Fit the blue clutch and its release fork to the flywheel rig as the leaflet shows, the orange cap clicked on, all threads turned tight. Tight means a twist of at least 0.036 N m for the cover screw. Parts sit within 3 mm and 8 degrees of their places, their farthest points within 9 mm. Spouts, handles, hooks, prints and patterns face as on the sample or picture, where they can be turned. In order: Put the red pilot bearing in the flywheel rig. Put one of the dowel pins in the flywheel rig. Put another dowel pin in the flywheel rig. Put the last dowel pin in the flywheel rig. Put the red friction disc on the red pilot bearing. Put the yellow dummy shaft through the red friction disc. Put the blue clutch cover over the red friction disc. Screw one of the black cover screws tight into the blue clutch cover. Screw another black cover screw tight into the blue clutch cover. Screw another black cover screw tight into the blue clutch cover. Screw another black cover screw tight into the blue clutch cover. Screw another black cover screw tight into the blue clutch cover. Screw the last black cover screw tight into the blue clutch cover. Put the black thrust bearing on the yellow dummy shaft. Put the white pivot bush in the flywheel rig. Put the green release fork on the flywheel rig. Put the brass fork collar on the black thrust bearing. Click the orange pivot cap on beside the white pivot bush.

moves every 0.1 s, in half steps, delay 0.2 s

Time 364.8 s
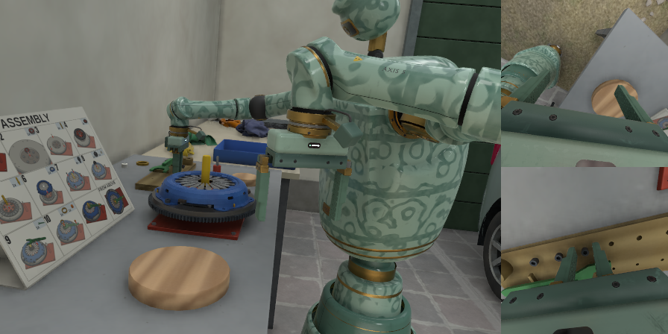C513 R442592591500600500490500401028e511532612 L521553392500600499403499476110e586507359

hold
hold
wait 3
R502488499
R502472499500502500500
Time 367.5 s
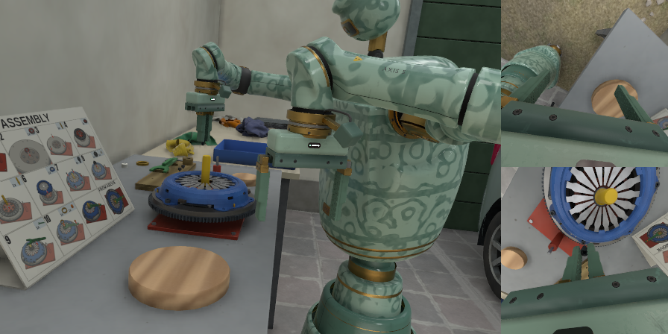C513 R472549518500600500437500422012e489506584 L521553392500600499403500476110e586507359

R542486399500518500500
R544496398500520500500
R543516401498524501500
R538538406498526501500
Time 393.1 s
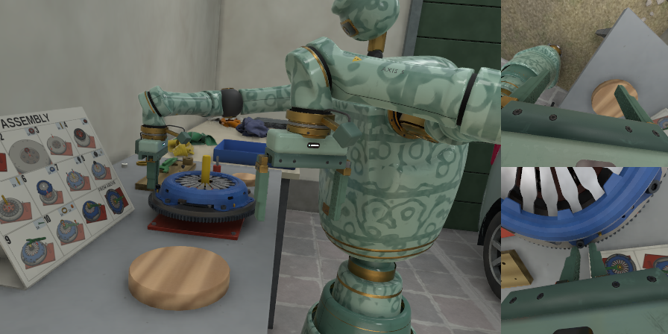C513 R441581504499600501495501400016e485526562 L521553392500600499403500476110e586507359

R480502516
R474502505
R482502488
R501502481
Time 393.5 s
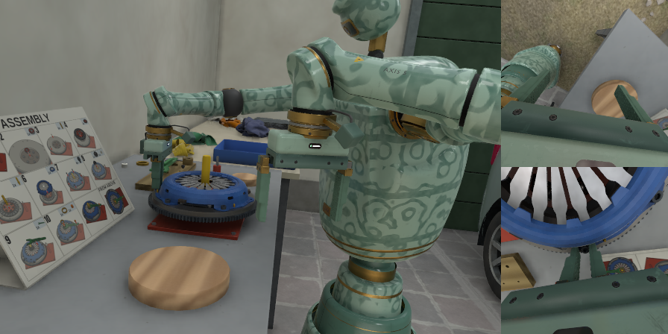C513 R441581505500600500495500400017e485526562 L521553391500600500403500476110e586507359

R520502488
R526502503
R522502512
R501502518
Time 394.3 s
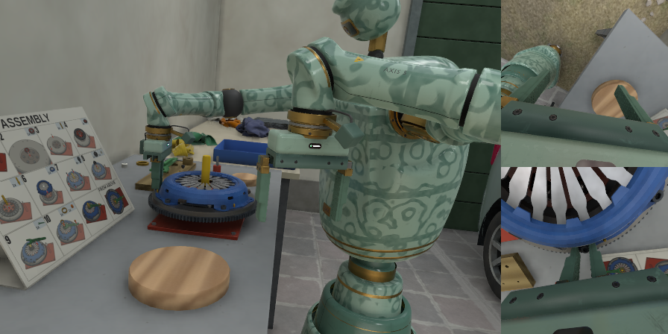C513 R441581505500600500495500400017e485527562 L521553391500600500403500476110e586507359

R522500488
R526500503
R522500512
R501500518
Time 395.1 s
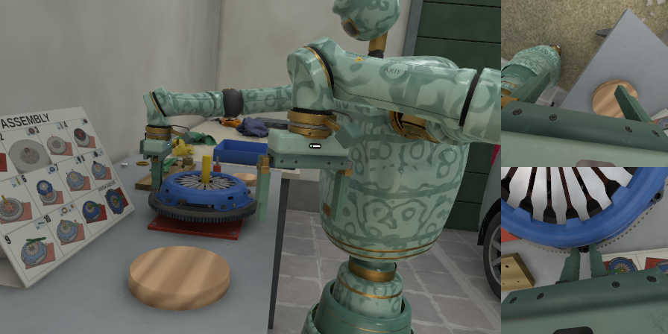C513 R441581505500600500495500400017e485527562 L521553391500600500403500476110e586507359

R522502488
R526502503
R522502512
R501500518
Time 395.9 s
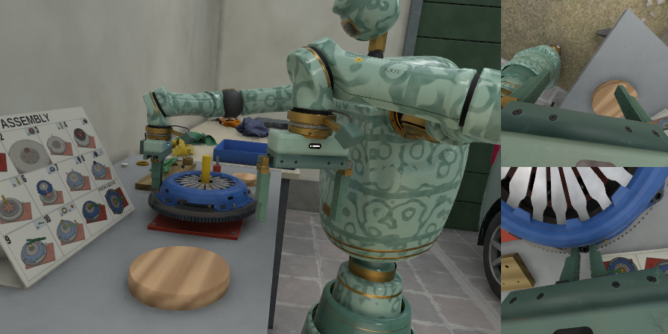C513 R441581505500600500495500400017e485527562 L521553391500600500403500476110e586507359

R517502487
R521500500
R516500512
R500500516
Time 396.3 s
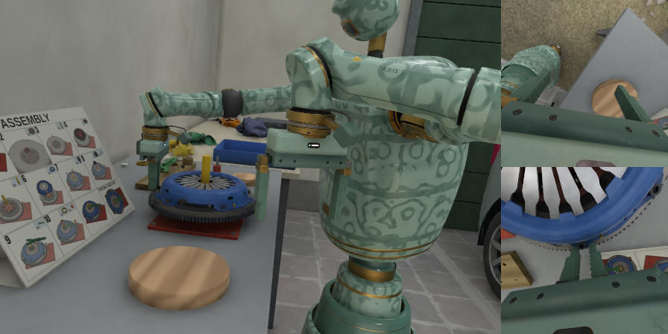C513 R442581504499600501495501400017e485527562 L521553392500600499403500476110e586507359

R487502512
R480502503
R487502491
R498502486
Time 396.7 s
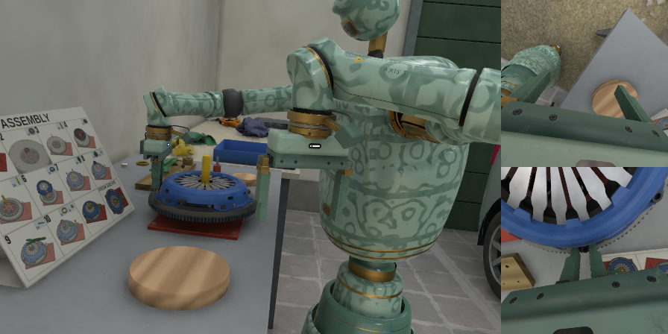C513 R442581505500600500495500400017e485527562 L521553391500600500403500476110e586507359

R513502488
R519502493
R517502493
hold
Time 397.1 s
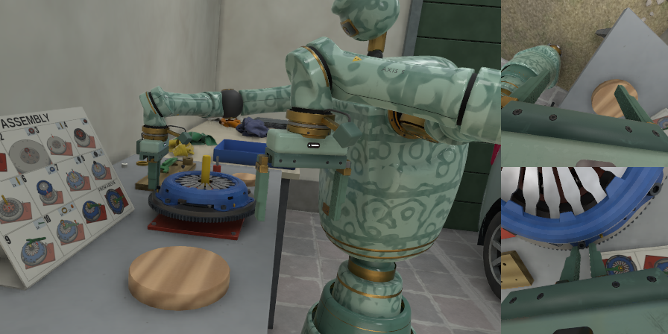C513 R441581504499600501495501400017e485527562 L521553392500600499403500476110e586507359

hold
hold
R500498500498492499500
R497496505498484499484
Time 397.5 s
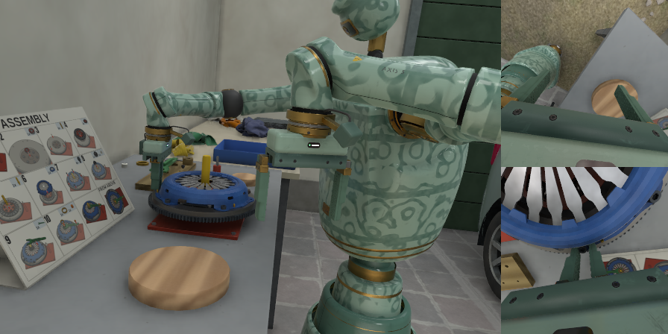C513 R442581504499600501495501400017e485527562 L521553392500600499403500476110e586507359

hold
R498498501
R498498501500498500500
R498498501500500500500
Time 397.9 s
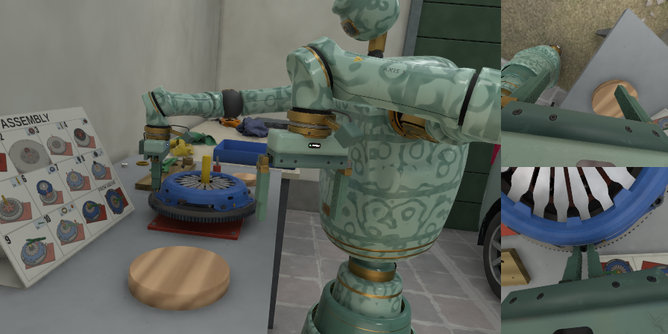C513 R442581505500600501502501400011e485527562 L521553392500600499403499476110e586507359

R498498501500510500500
R499498502501520502500
R499498502501522502500
R499498502500520500500
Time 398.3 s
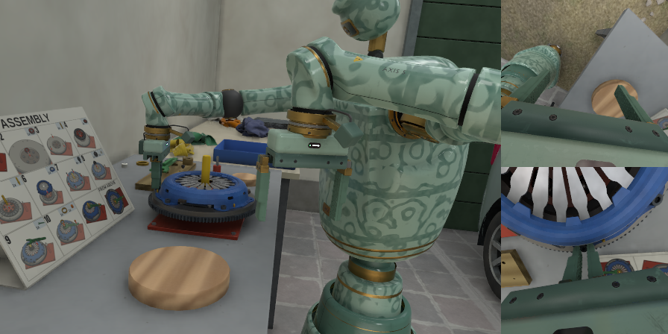C513 R442581505500600501496501400011e485527562 L521553392500600499403499476110e586507359

R499498502500518500500
R499498502500514500500
R499498502501510502500
hold
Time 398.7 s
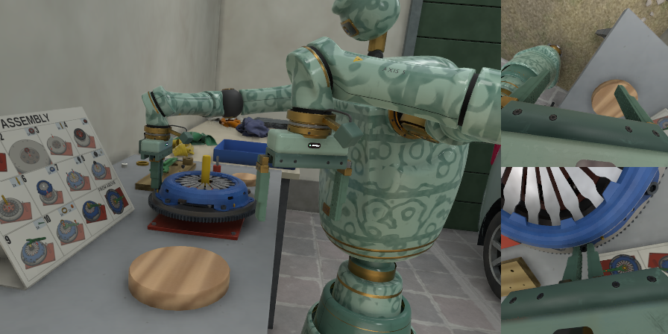C513 R442581505500600500485501401011e485526562 L521553392500600499403500476110e586507359

hold
R499498502500502500510
R499498502500500500504
hold
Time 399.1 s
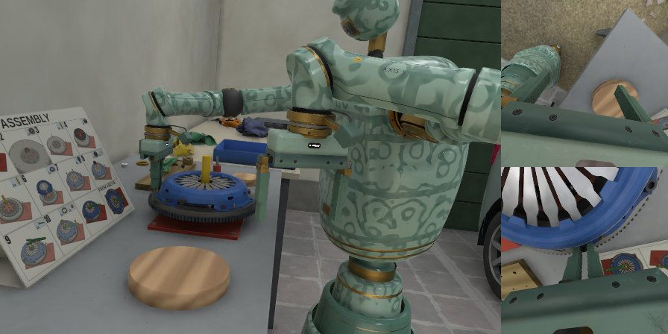C513 R442581505500600501483501401021e485526563 L521553392500600499403500476110e586507359

R500496500
R498490501
R496478499
R495468504500502500500
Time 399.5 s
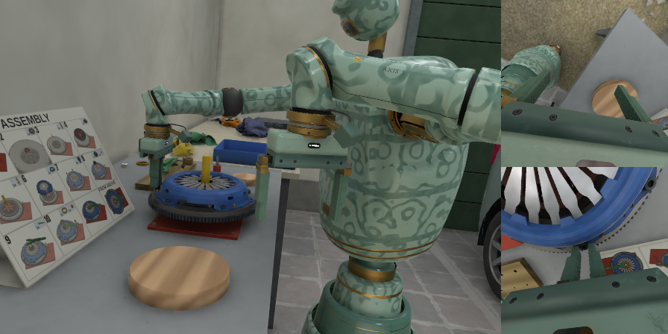C513 R442579505500600501483501401015e484525563 L521553392500600499403500476110e586507359

R496464522500510500500
R500468546500518500513
R503480576500524500500
R503490599500528500500
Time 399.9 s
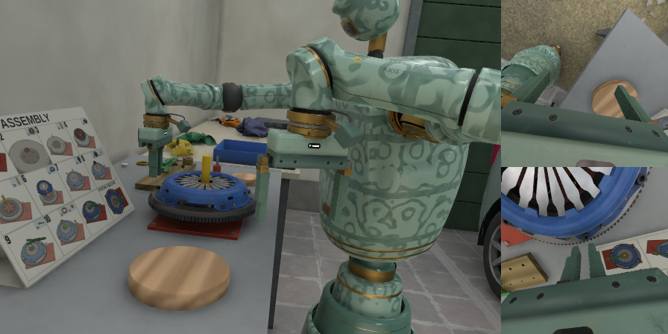C513 R441572509500600500476500403026e484521566 L521553392500600500403500476110e586507359

R502500612500528500500
R503506613500528500500
R505510613500526500500e533490582
R504510611499526498500
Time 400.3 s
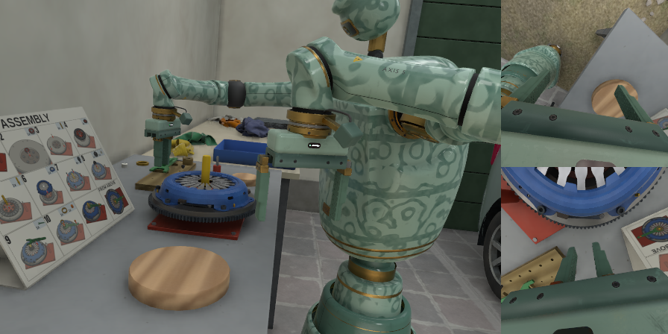C513 R441571531499600500457500410028e489520585 L521553392500600500403500476110e586508359

R502510612499526498500
R502512612500526500500
R503512613502526499500
R502512612502526499500
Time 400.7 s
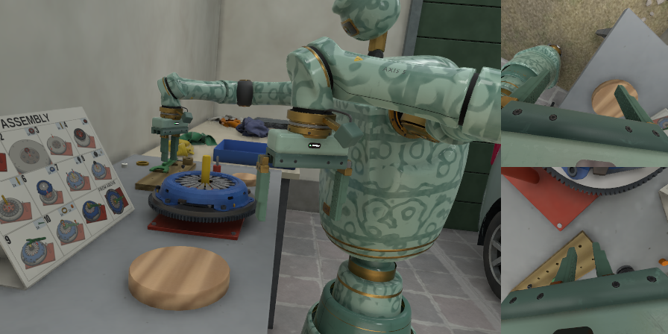C513 R442573555500600500441499419028e498519600 L521553392500600500403500476110e586507359

R502512612500528500500
R503512613500528500500
R503514613500526500500
R502514610500526500500
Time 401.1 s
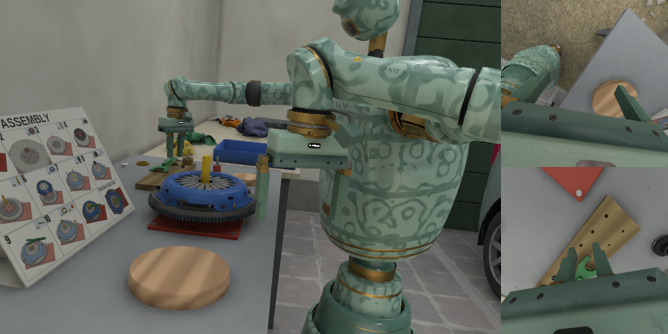C513 R443575579500600500426500433028e507519611 L521553392500600500403499476110e586507359

R502516612502526499500
R503516609502526499500
R503520601500526500500
R501524585501524502500
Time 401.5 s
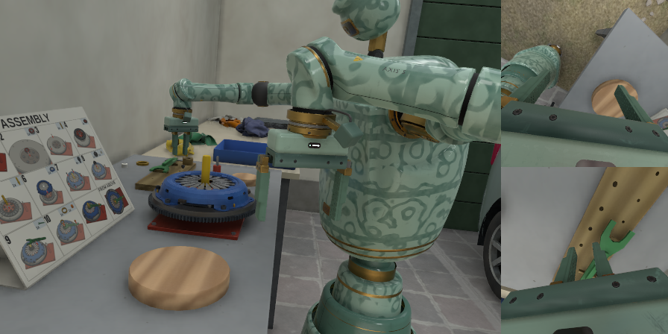C513 R443578602500600500415500448028e513519617 L521553392500600500403499476110e586507359

R500528552501516502500
R502528520
R501520504
hold
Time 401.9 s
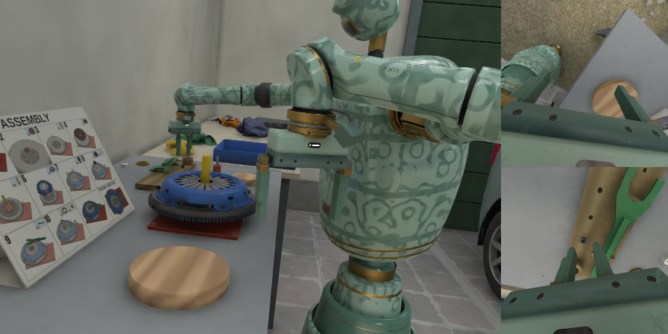C513 R444583614500600500409500458028e515521618 L521553392500600499403499476110e586507359

hold
hold
R501508498
R503518495500502500500
R504532493
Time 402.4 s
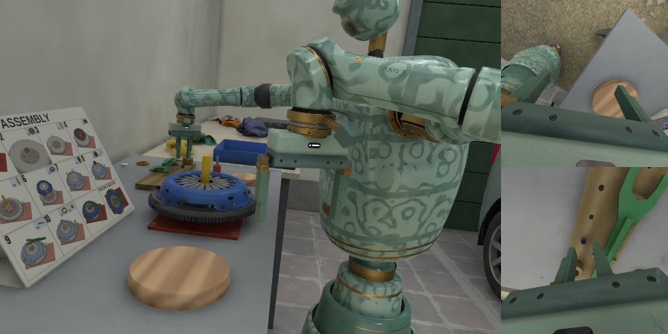C513 R444584614500600500409500458028e515521618 L521553392500600499403499476110e586507359

R504538493499502498500
R503536497
R502526499
hold
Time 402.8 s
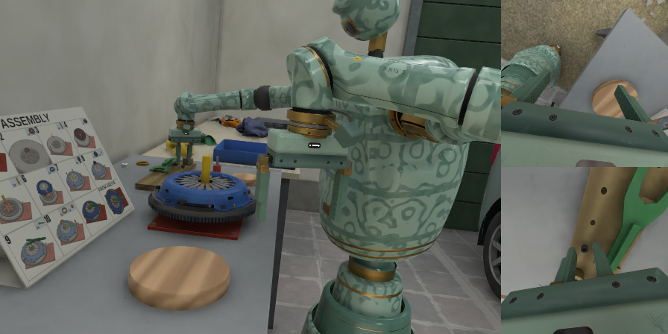C513 R444591613501600500409501459028e515524617 L521553392500600499403500476110e586507359

hold
hold
R500502500500500500472
hold
hold
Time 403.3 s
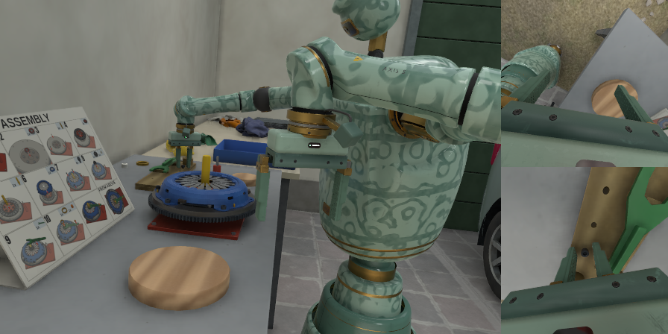C513 R445592613501600500409501459028e515524617 L521553392500600499403499476110e586507359

hold
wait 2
R502488499e505486505
R502472499
R502454499500496500500
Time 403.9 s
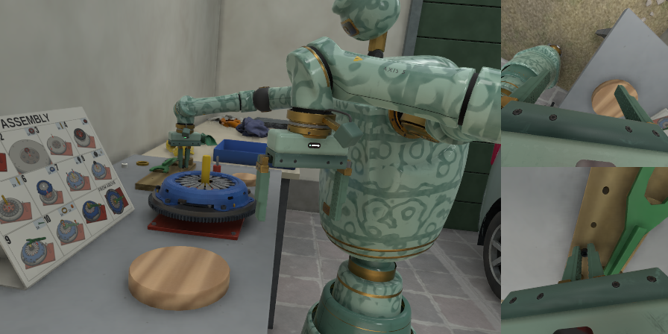C513 R445592613501600500409501459012e515523617 L521553392500600499403500476110e586507359

R504444493500490500500
R511428478500484500500
R521416463500480500500
R534420445500478500500
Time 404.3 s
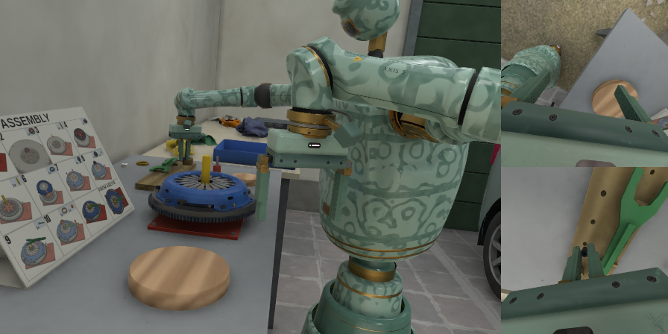C513 R445582611500600500411500455012e517519619 L521553392500600499403500476110e586507359

R543432430500476500500
R547450416499476498500
R549462409499478498500
R553474406499480498500
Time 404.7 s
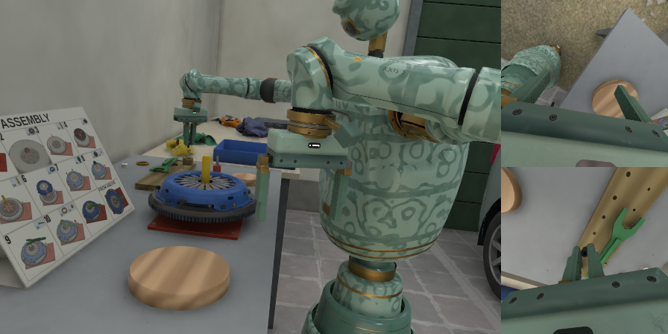C513 R452566599499600501419500441012e520515622 L521553392500600499403500476110e586507359

R556482403499482498500
R556486401499482498500
R554488402499480498500
R555490400498480499500e472488481
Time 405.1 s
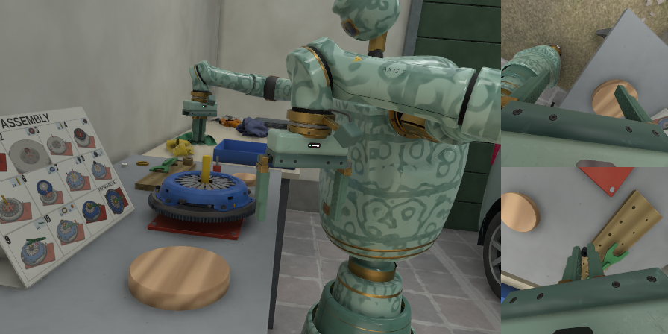C513 R462560579499600501428500431012e519514621 L521553392500600499403500476110e586507359

R556490401498482499500
R556490401499482498500
R556490401499482498500
R554490402499482498500
